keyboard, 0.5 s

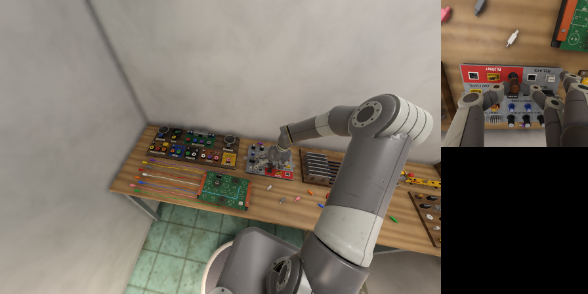R 293 846 492, -4 100 0, -98 -4 19, 15, tips 0 -20 175, 30 98 175, 0 18 177, -30 97 176. Base. Head 26 53. Camera 930, 0 80 59, 100 0 0

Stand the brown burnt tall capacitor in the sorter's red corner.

> d2 f20 w1 x15
